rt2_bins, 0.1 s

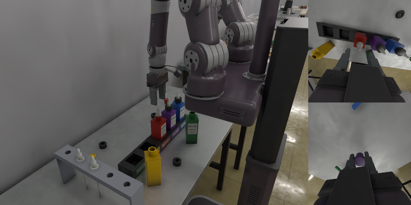R 303 -381 43, 0 0 -100, 79 -62 0, 30. L 303 81 247, 0 0 -100, 0 -100 0, 56. Base. Camera -178 809 688, 50 -73 -46, -83 -55 -3

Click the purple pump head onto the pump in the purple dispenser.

0 128 128 128 128 128 128 199 128 128 128 128 128 128 103 128 128 128
